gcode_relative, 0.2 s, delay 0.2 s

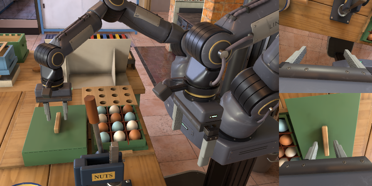R 598 -92 112, 0 0 -100, 99 -14 0, 45. L 327 302 269, 0 0 -100, 0 -100 0, 110. Base. Camera 593 659 631, -32 -81 -50, -94 33 6

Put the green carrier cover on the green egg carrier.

T1 G91 G1 X0.2 Y-0.5 Z-5.1
